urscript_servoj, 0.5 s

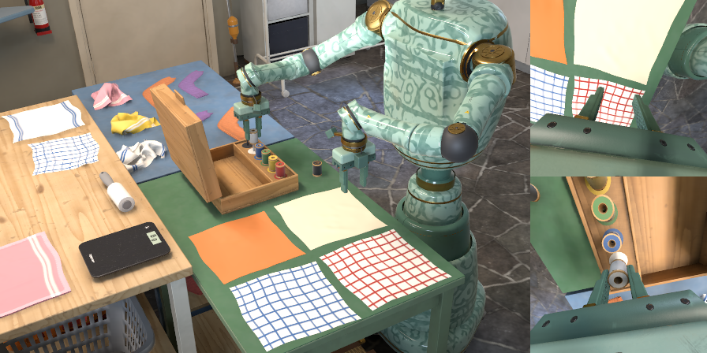R joints 40 45 -30 90 97 -125 -25, 484 -368 915, 2 0 -100, 100 0 2, 30. L joints 79 37 -87 110 111 -108 18, 418 142 969, -1 0 -100, -100 -1 1, 51. Torso joints 381. Base. Camera 1296 1447 1966, -36 -77 -52, -89 45 -5
servoj([0.6936, 0.7775, -0.5306, 1.5665, 1.6861, -2.1796, -0.4352]) # right
rq_move(186) # right
servoj([1.3853, 0.6541, -1.5109, 1.9272, 1.9401, -1.8817, 0.3095]) # left
rq_move(137) # left
set_torso([0.381])
set_base([0.000, 0.000, 0.0000])

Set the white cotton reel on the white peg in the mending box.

servoj([0.6731, 0.7609, -0.5256, 1.5423, 1.6371, -2.1388, -0.4766]) # right
rq_move(208) # right
set_base([0.000, 0.000, -0.0002])
